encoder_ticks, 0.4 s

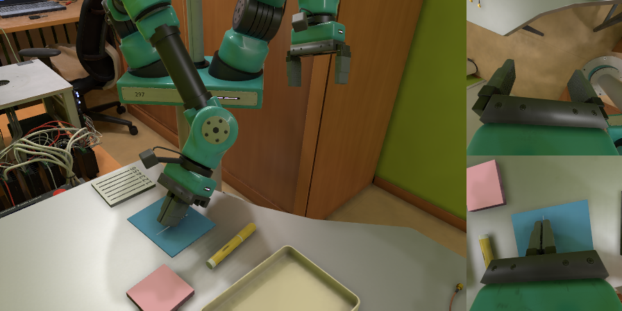R joints -28 70 88 -84 54 -46, 734 72 24, 50 -41 -76, -63 -77 0, 1. L joints 16 13 119 139 -21 -22, 517 345 224, 44 6 -90, -53 -79 -31, 94. Camera 1220 231 504, -83 -6 -56, -8 100 1
1734,2845,3049,1087,2663,1528,1,2225,2192,3402,3633,1811,1796,94

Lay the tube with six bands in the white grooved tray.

1737,2804,3122,1065,2662,1568,5,2225,2192,3402,3632,1811,1797,94
